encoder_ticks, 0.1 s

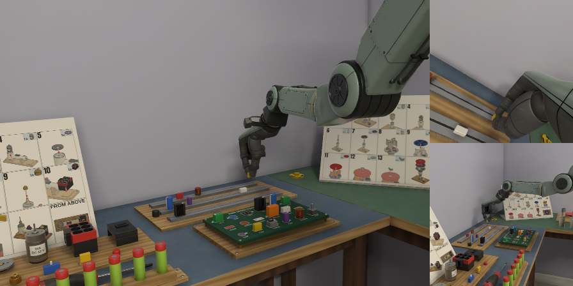R joints 42 39 51 9 -49 -13, 680 -476 816, 8 -4 -100, 84 -53 9, 0, tips 20 44 149, 23 67 150, 8 52 82, -13 49 73. Torso joints 645. Base. Camera 130 513 1104, 56 -81 -18, -83 -56 -4
2524,2493,2632,2153,1488,1901,0,20,44,149,23,67,150,8,52,82,-13,49,73,645,0,0,2048

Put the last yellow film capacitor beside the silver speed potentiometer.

2528,2429,2763,2149,1421,1910,0,21,56,145,24,55,146,8,52,78,-13,50,70,645,0,0,2048
